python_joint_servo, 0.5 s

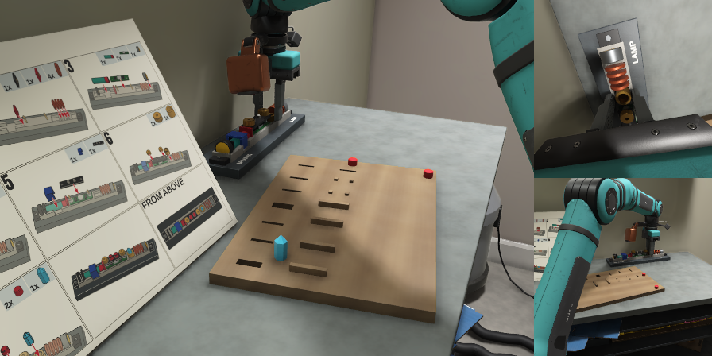R joints 26 33 70 0 77 -134, 875 -400 47, 0 0 -100, -95 -30 0, 31. Camera 218 395 358, 58 -71 -40, -77 -64 1
arm.servo_j([0.457, 0.571, 1.227, 0.001, 1.339, -2.334])
arm.gripper.move(0.031)

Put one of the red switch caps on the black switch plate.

arm.servo_j([0.457, 0.564, 1.208, 0.001, 1.365, -2.335])
